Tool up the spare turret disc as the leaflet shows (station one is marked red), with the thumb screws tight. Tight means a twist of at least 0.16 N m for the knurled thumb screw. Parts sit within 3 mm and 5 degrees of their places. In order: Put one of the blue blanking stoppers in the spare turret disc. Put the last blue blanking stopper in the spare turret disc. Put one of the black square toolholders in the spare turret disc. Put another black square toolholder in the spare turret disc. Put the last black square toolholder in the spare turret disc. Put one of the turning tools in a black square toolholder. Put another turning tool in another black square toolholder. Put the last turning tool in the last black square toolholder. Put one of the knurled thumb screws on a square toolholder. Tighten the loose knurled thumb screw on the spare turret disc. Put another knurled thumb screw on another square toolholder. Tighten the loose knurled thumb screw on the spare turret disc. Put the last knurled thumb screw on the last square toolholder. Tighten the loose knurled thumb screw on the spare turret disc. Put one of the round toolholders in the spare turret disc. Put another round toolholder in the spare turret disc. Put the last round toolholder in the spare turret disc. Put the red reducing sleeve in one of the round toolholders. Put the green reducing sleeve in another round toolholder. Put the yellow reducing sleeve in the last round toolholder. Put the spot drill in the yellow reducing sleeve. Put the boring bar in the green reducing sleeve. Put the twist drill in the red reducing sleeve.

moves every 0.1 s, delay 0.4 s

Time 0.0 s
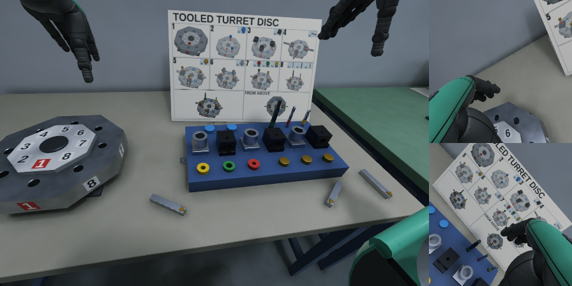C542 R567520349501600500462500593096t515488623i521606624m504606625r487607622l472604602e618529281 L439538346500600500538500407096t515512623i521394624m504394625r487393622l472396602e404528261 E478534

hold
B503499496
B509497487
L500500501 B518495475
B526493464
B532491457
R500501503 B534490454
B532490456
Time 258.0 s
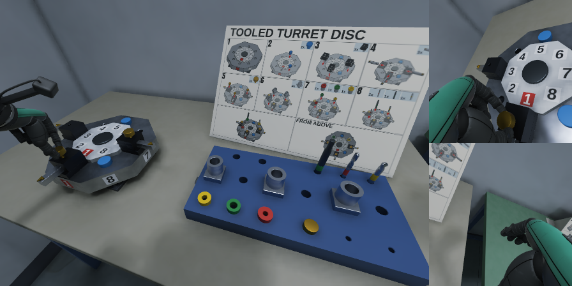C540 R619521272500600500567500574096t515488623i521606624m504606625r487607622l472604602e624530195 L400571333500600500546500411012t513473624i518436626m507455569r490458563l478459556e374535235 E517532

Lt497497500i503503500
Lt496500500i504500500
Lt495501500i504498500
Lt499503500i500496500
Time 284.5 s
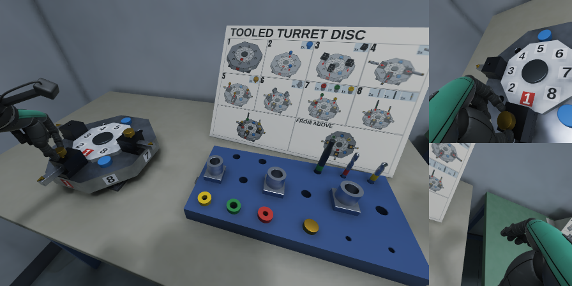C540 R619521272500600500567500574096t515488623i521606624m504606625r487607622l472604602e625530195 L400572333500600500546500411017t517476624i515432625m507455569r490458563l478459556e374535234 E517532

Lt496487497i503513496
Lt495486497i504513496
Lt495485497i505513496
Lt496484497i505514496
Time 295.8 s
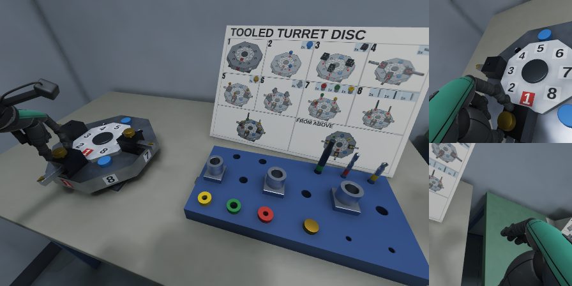C540 R619521272500600500567500574096t515488623i521606624m504606625r487607622l472604602e625530195 L400572333500600500546500411010t501471624i530436626m507455569r490458563l478459556e374535234 E517532

Lt501486497i502514497
Lt498487497i502513497
Lt497488497
Lt496487497i503512496
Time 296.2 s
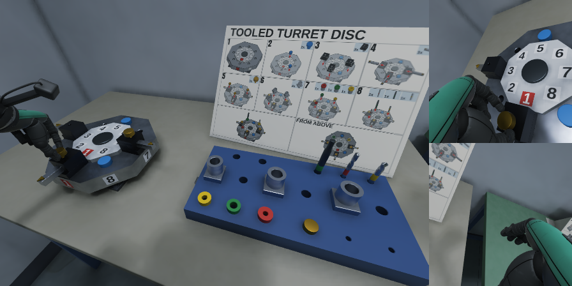C540 R619521272500600500567500574096t515488623i521606624m504606625r487607622l472604602e625530195 L400572333500600500546500411016t517475624i515433626m507456569r490458563l478459556e374535234 E517532

Lt496487497i505512496
Lt496486497i506513496
Lt496484497i505514496
Lt497484497i503514496
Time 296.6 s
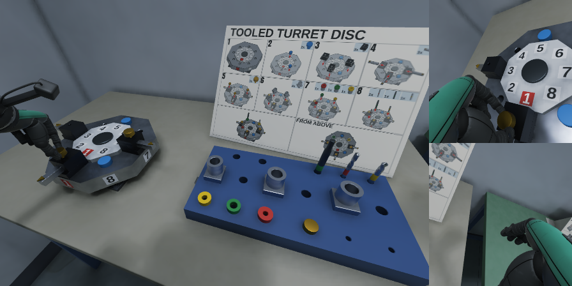C540 R619521272500600500567500574096t515488623i521606624m504606625r487607622l472604602e624530195 L400572333500600500546500411013t516473624i515436626m507456569r490458563l478459556e374535234 E517532

Lt499483498i501515497
Lt501484498
Lt497496500i503503500
Lt496499499i504500499
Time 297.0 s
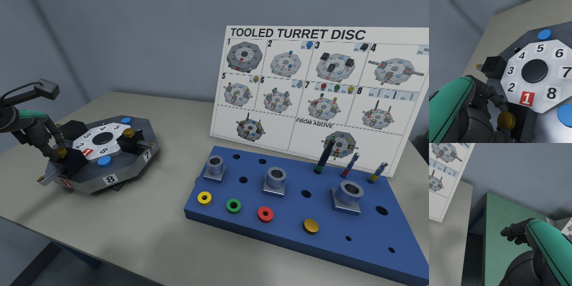C540 R619521272500600500567500574096t515488623i521606624m504606625r487607622l472604602e625530195 L400572333500600500546500411010t508471624i524438626m507455569r490458563l478459556e374535234 E517532

Lt495501499i504498499
Lt499503500i500496500
Lt507507500i493493500
Lt515508500i486492500
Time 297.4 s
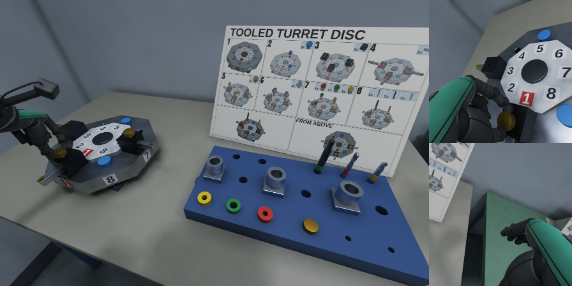C540 R619521272500600500567500574096t515488623i521606624m504606625r487607622l472604602e624530195 L400572333500600500546500411005t502468624i530441626m507455569r490458563l478459556e374535235 E517532

Lt517506500i485494500
Lt511501500i490500500
Lt505494499i496507499
Lt501487498i500514498
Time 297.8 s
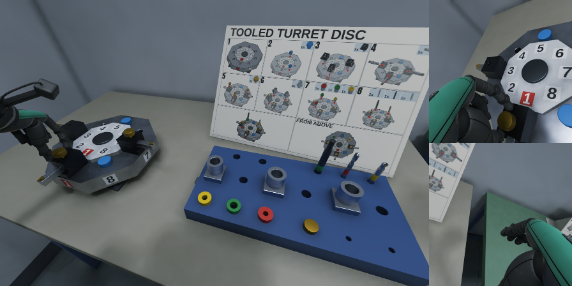C540 R619521272500600500567500574096t515488623i521606624m504606625r487607622l472604602e625530195 L400572333500600500546500411012t504472624i528435626m507455569r490458563l478459556e374535234 E517532

Lt501486497i502514497
L500500500t497488497
Lt497488497i503512496
Lt496487497i504512496
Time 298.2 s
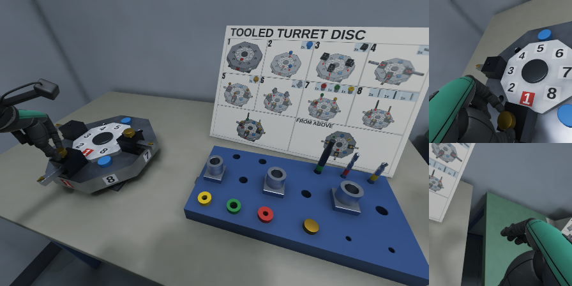C540 R619521272500600500567500574096t515488623i521606624m504606625r487607622l472604602e625530195 L400572333500600500546500411014t517474624i515435625m507455569r490458563l478459556e374535234 E517532

Lt496486497i505513496
Lt496485497i505513496
Lt496484497i504514496
Lt498483497i502515496
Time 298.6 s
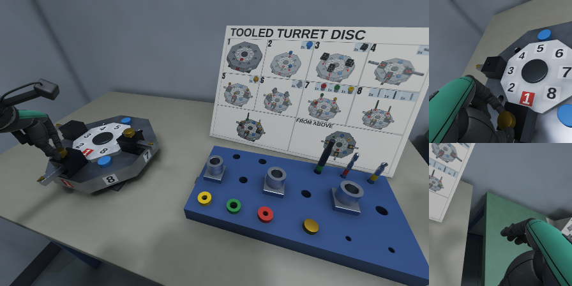C540 R619521272500600500567500574096t515488623i521606624m504606625r487607622l472604602e624530195 L400572333500600500546500411012t515473624i516436626m507455569r490458563l478459556e374535234 E517532

Lt499484498
Lt502485498i498514497
Lt496499500i503501500
Lt495501500i505499500
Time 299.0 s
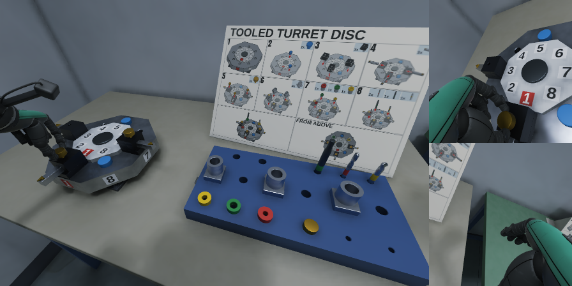C540 R619521272500600500567500574096t515488623i521606624m504606625r487607622l472604602e624530195 L400572333500600500546500411009t507470624i525438626m507455569r490458563l478459556e374535234 E517532

Lt497503500i502497500
Lt504506500i497494500
Lt512508500i489492500
Lt517507500i485493500
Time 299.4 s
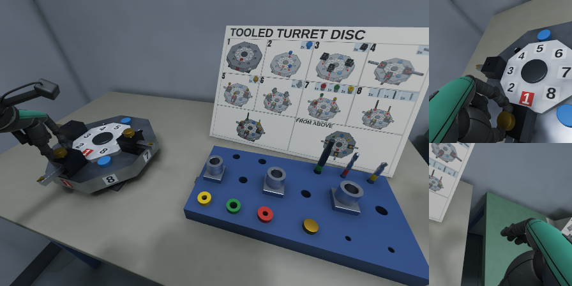C540 R619521272500600500567500574096t515488623i521606624m504606625r487607622l472604602e624530195 L400572333500600500546500411005t501468624i530441626m507455569r490458563l478459556e374535235 E517532

Lt514503499i488497499
Lt508496499i494504499
Lt503489498i499511498
Lt500486498i501514498
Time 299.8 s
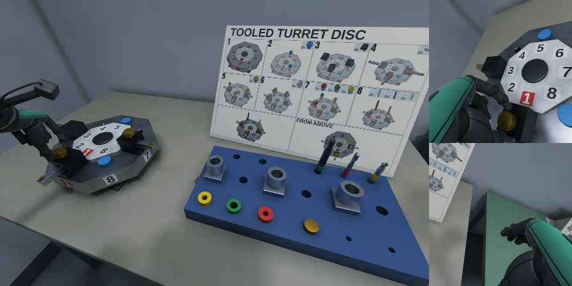C540 R619521272500600500567500574096t515488623i521606624m504606625r487607622l472604602e625530195 L400572333500600500546500411015t507474624i525433626m507455569r490458563l478459556e374535234 E517532

Lt497487497i501513497
Li502512497
Lt497488497i503512497
Lt496487497i504513496
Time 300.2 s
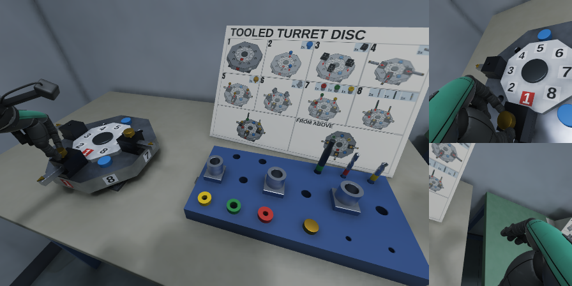C540 R619521272500600500567500574096t515488623i521606624m504606625r487607622l472604602e625530195 L400572333500600500546500411013t518473624i516435625m507455569r490458563l478459556e374535234 E517532

Lt496486497i504513496
Lt496485497i504513496
Li503514496
Lt498484497i502514496
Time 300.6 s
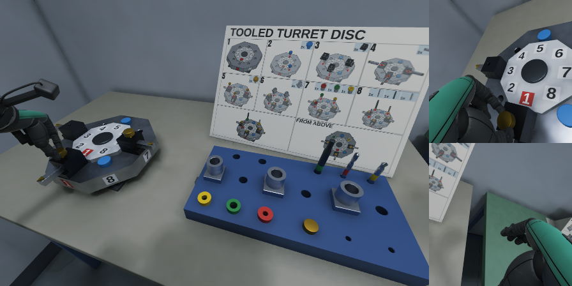C540 R619521272500600500567500574096t515488623i521606624m504606625r487607622l472604602e624530195 L400572333500600500546500411012t515473624i517436626m507455569r490458563l478459556e374535234 E517532

Li501514496
Lt496498500i503501500
Lt496501500i504498500
Lt497503500i503497500
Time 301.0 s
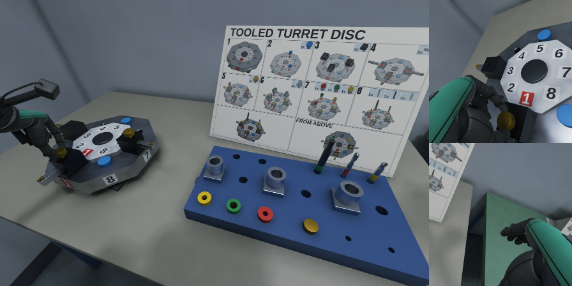C540 R619521272500600500567500574096t515488623i521606624m504606625r487607622l472604602e624530195 L400572333500600500546500411010t508471624i524437626m507455569r490458563l478459556e374535234 E517532

Lt501504500i499496500
Lt508506500i493494500
Lt513505500i487495500
Lt513503500i488497500
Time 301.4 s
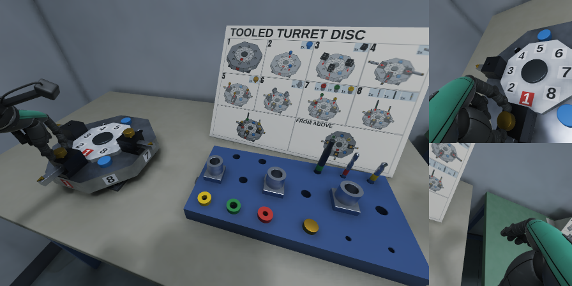C540 R619521272500600500567500574096t515488623i521606624m504606625r487607622l472604602e624530195 L400572333500600500546500411009t503470624i529438626m507455569r490458563l478459556e374535234 E517532

Lt508498499i493502499
Lt503491498i498509498
Lt501486497i501514497
Lt498487498i502513498
